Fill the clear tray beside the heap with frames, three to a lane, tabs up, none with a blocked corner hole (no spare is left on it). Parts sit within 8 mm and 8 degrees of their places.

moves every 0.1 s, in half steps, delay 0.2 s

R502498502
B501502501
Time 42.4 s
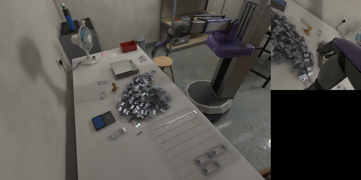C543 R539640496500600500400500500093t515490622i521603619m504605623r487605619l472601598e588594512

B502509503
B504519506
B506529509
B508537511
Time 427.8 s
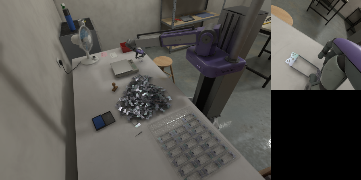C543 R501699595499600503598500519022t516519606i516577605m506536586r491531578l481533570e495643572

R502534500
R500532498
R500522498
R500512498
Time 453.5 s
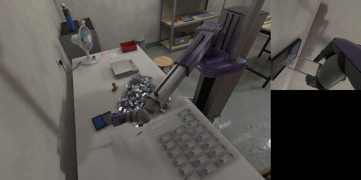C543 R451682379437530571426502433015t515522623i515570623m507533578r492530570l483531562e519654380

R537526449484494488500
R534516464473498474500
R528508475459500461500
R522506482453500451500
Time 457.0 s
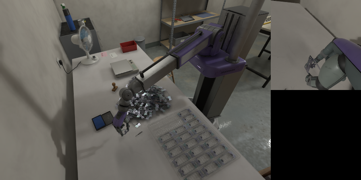C543 R473684359515598486438498421015t515521623i515570623m507533578r492530570l483531562e499631405

R628484513509432526500
R633498518507430524500
R634510524507432524500
R631522530506434522500
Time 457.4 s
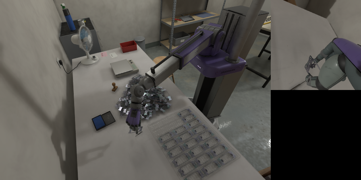C543 R496681361502600495478496403015t515521623i515570623m507533578r492530570l483531562e517628407

R626530535505436517500
R619536537503440513500
R609538537502446511500
R584532530502460509500
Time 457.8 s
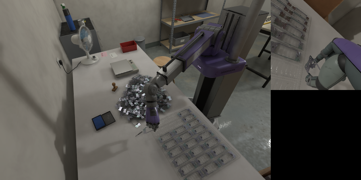C543 R519686367490599496520499402015t515521623i515570623m507533578r492530570l483531562e533631412

R557522522501474504500
R528512512502486500500
R511504506500494498500
R502500502
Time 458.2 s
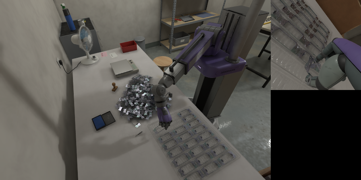C543 R531691371486599495538501408015t515521623i515570623m507533578r492530570l483531562e541634414

hold
hold
R500508502500500502500
R500518502
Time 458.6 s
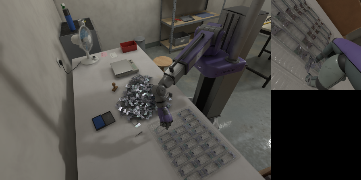C543 R532691371487599495540501408015t515521623i515570623m507533578r492530570l483531562e541634415

R500528500499500504500
R500532500497500504500
R502528502497500504500
R504518503
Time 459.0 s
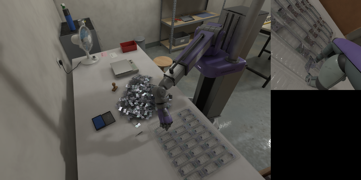C543 R531696371485599494540501408015t515521623i515570623m507533578r492530570l483531562e542639415

hold
hold
hold
Rt500506499i500496500
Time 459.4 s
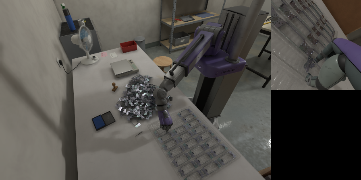C543 R532699371484599494540500408016t515521623i515570623m507533578r492530570l483531562e542641415

R500496502t500502500i500499500r500500499
Rt500499500i500501500r500501500l500501500
R500494502r499500500l499500500
Rt500499500i500501500r500499500l500499500
R502494502t500499500i500501500r500499500l501500500
R502486502t500497500i500503500l501500500
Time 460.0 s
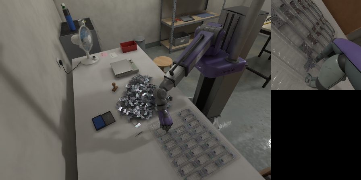C543 R532698371484599494540500408018t515520623i515572623m507533578r491530571l482530562e542640415

R502474502t500495500i500507500m500501503r500501502l500501502
R503462505503508495500t500497499i500506500m500501504r500501503l500500504
R506454509509518488500t500499499i500503500m500501505r500500504l500500505
R513460517516534475500t500502499m500501504r500500505l500500504
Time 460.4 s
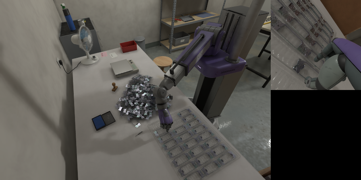C543 R532694371485599494539501408025t515516623i515577623m507534580r492530572l482531564e543637415

R518470522520546465500m500501503r500501503
R521482527525558460500m500501503r500501502l500501502
R520484529527564459500m500501502l500502503
R519486526529568459500m500501502
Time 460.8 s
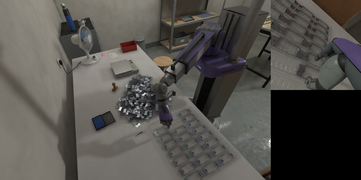C543 R536688375505600508512507401024t515518622i515578623m507535585r492531577l482531568e543631416

R517488526529568461500
R515490526530570463500
R513490525530570465500
R510490522529572469500
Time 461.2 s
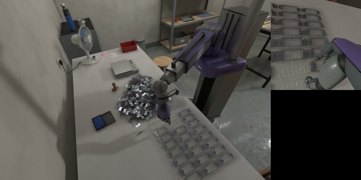C543 R540686381537591517472528408024t515518622i515578623m507536587r492531578l482532570e544628416

R508490522530574472500
R503490523530574476500
R501490523529574478500
R497490522528576481500
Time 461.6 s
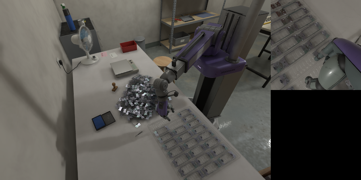C543 R543684384561579509442552437024t515518622i515578623m507536587r492531578l482532570e544626417

R494490521530578484500
R489488522530578486500
R487488522529578490500
R485488523528578492500
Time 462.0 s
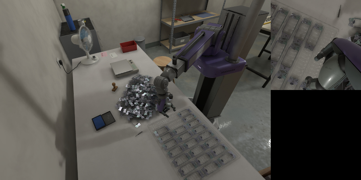C543 R542682388569571490428567483024t515518622i515578623m507536587r492531578l482532570e545624419

R484488525528578496500
R482486529525578497500
R479486530525580499500
R479486532524580501500
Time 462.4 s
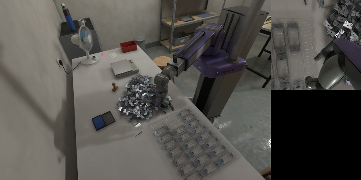C543 R538680391561572468435569533024t515518622i515578623m507536587r492531578l482532570e546621419

R478488534526580503500
R478486536525578507500
R478486538525578509500
R479486543524580511500
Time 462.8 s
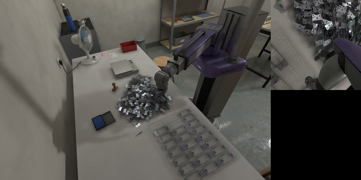C543 R533678397538580453463559571024t515518622i515578623m507536587r492531578l482532570e546618420

R480488547524580513500
R481488549523578517500
R485488550523578517500
R487488552523576519500
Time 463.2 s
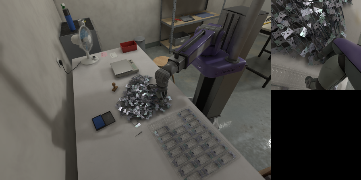C543 R528676406505589455502545589024t515518622i515578623m507536587r492531578l482532570e547616421

R490488549521570519500
R494492540517554516500
R496494528512536511500
R497498516507520506500
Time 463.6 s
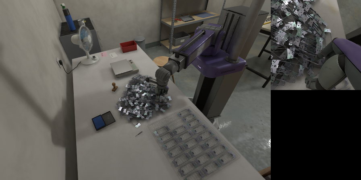C543 R525674414479593469535536586024t515518622i515578623m507536587r492531578l482532570e547615422

hold
hold
hold
R484504509504490493500
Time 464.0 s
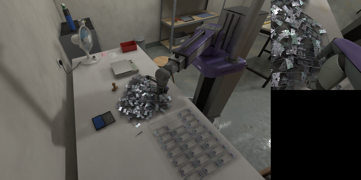C543 R524674417472593476544534583024t515518622i515578623m507536587r492531578l482532570e547615422

R463510519509480486500
R431522537516466473500
R412532549520456463500
R409540552519456459500
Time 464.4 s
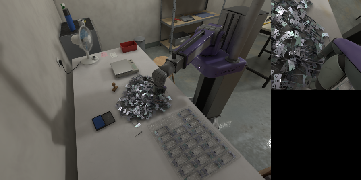C543 R520675419480596478539528588024t515518622i515578623m507536587r492531578l482532570e543617421

R423542545516464464500
R447540530509478477500
R466540515
R483530505
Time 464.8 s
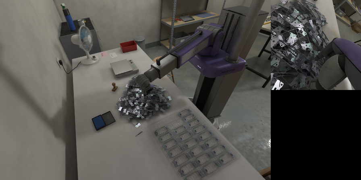C543 R505684429511599488518510598024t515518622i515578623m507536587r492531578l482532570e518627422

R491520502
R498510502
R500502502500500500500
hold
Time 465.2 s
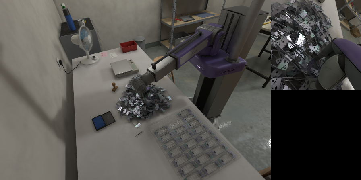C543 R502689430512599489517509598024t515518622i515578623m507536587r492531578l482532570e515631421

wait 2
Rt500499500i500506499
Rt500503500i500503499
Rt500507500i500499500
Rt500510500i500493500
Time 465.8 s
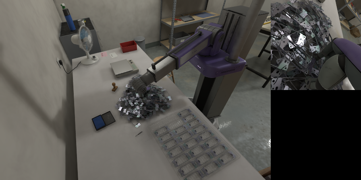C543 R502689430512599489517509598026t515518622i515581623m507536587r492531578l482532570e515631421

Rt500509500i500490500
Rt500502500i500489500
Rt500499500i500499500
Rt501505498i501496500m500500498r500499498l501500499
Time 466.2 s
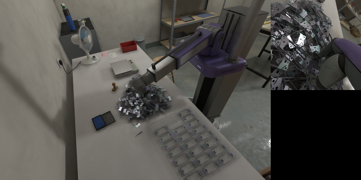C543 R502689430512599489517509598016t515525622i515575623m507536587r492531578l482532570e515631421

Rt501512497i501492499m500498496r500499496l501499496
Rt501512497i501490499m500498496l502499496
R501500504t501514497i501486498m500498496r500499496l502499496
Rm500498496r500499496l502500496
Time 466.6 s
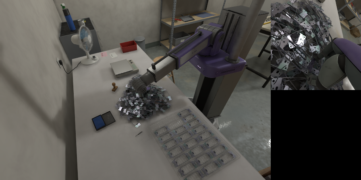C543 R502689430512599489517509598014t515525622i515574623m507535583r492531575l483531567e515631421

Rm500498496r500499496l501499496
Rm500499496r500499496l501499496
Rm500499496r500499496l500499496
Rm500499496r500499496
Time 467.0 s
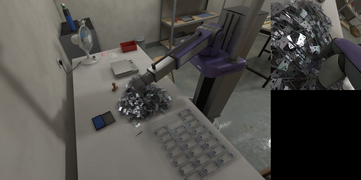C543 R502689430512599489517509598013t515525622i515573623m507532579r492529571l484530562e515631422

R498496500t502518494i502483497m500499496r500499496
R493494494t502523492i503477495m500500496r500500496l500501499
R486490487l500501499
R476484479m500500497r500500497
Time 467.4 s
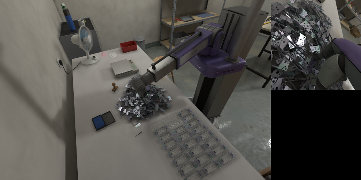C543 R501689429512599489517509598012t515526622i515573623m507532574r492528567l483530558e515631421

R471476473m500500497r500500497
R475466474
R486452481
R498430489
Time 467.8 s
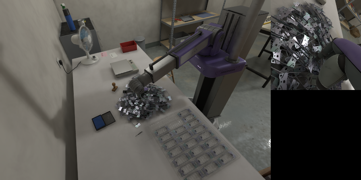C543 R497685424512599489517509598012t514526622i515573623m507532570r492528564l483531557e510628416

R505418497
R506424501
R502444502
R500470502
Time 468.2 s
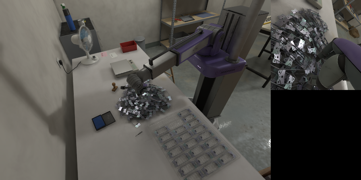C543 R496671423512599489517509598012t514526622i515573623m507532570r492528564l483531557e510616415

hold
hold
hold
R502498502
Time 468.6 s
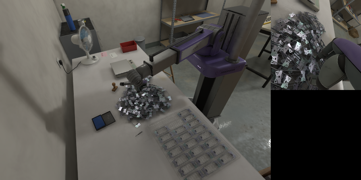C543 R496668423512599489517509598012t514526622i515573623m507532570r492528564l483531557e510613415

R502498498498498500500t504519494i502481497l501500500
R503500486491490496500t503515496i501485498
R503502466481480492500t502512497i501488499
R507506438466468485500t501510498i501489499
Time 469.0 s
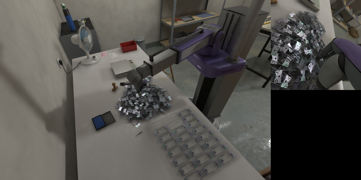C543 R496668422513598488517510598012t515526622i515574623m507532570r492528564l483531557e510613415

R510508414453458482500t500509498i501490499m500501500
R515510399445450480500t500508498i501491499m500501501r499501499l500500502
R519512392441444479500t500508498i501492499m500501503r499501500
R523514392439444481500t501507498i501493499m500500504r499501501l501500503
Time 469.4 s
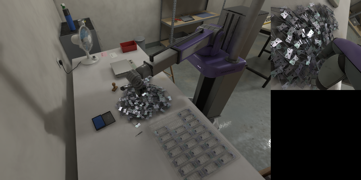C543 R498669409527592470497532595013t515525622i515574623m507532570r493528564l483531557e510612413

R527514393438444485500m500500504r500501502l501500504
R531514392435444488500m500500503
R533514392435446490500t500507499i501493500m500501503r500500501l500500503
R534514397432448494500t500506499r499500501l500500503
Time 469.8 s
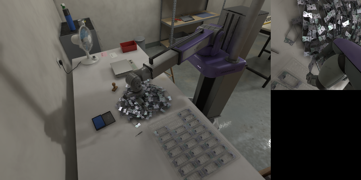C543 R503672387551572453471566569013t516525622i515574623m507533574r492530567l483531559e509614409

R536514399431450498500
R535516401428452501500m500500501
R533516403427458505500
R528516408424464511500i500494499m500500501l501501502
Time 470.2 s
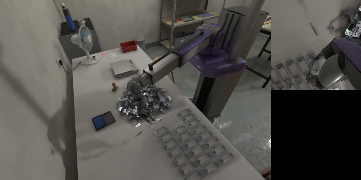C543 R512674364573545449456589515014t515525622i515574623m507533576r492530569l482531562e509624404

R525516409423468516500r501500500
R518516414424476523500
R510516414422484529500
R498516422423492535500
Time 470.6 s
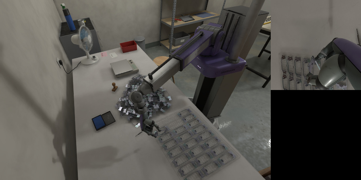C543 R517677346582527449451578462014t515525622i515574623m507533577r492530570l483531563e509638400

R485516425428502542500
R472518431433512547500
R460518438441520549500
R449522459454526545500
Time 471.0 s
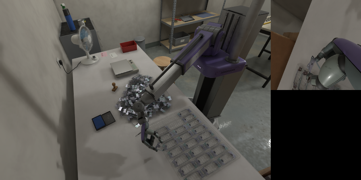C543 R514680330577522440436537432014t515525622i515574623m507533577r493530570l483531563e512654397

R447524481467526538500
R454522507486518530500
R463520523505510526500
R471512531526504530500
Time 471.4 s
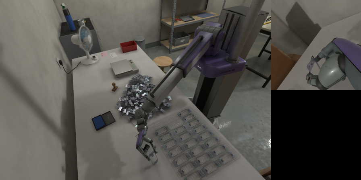C543 R505685324562524426423505437014t515525622i515574623m507533577r493530570l483531563e512664395

R478508528544502536500
R482506525553500542500t498506498i501494500m499500501r499500500
R485506521556500545500
R488506520558500545500
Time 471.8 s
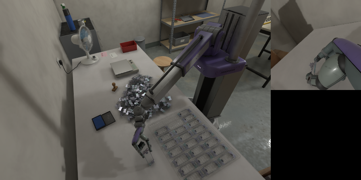C543 R499689329553549431421500439014t516525622i515574623m507533577r493530570l483531563e511660398

R488508518560500545500
R488512516560500545500
R491516514560500547500
R494520511558500547500
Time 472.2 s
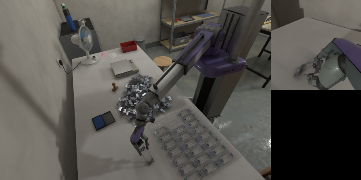C543 R496692334533584457421501439014t514525622i515574623m506533578r492530571l483531563e516646393

R496522509558500547500t501506499
R496522507558500545500
R499516506554500542500
R502496502544500534500
